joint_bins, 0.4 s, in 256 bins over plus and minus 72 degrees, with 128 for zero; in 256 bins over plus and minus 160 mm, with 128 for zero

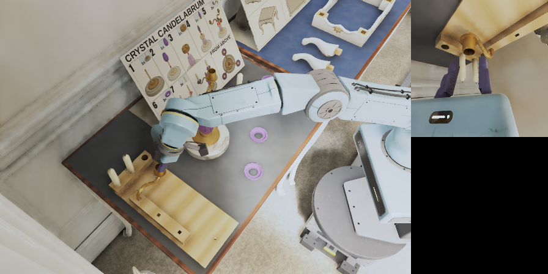R joints -5 64 10 35 -24 72 -32, 827 119 114, 34 14 -93, -36 93 1, 39. Torso joints 425. Camera 708 526 878, 0 -55 -84, -100 1 -1

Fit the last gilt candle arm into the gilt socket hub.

128 133 128 128 129 122 130 138 128
